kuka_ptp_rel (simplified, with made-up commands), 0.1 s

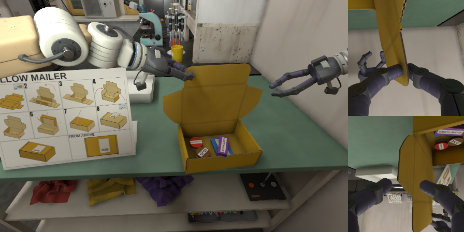R joints 122 43 -130 46 -40 73 -31, 562 -358 211, 28 73 -62, -93 36 0, 34, tips 0 -26 146, 0 25 146. L joints 114 16 -100 77 -23 12 7, 566 -71 272, 39 -82 -42, 92 37 14, 0, tips 0 5 145, 0 -10 145. Torso joints 382. Base. Head -3 38. Camera 122 -6 463, 78 -4 -62, -5 -100 0

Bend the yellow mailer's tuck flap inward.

R: PTP_REL {A1 -0.10, A2 -0.02, A3 0.03, A4 -0.03, A5 0.04, A6 -0.02, A7 0.00}
R: GRIP(34.5)
L: PTP_REL {A1 1.07, A2 0.25, A3 -1.46, A4 2.27, A5 0.86, A6 -2.14, A7 -3.59}
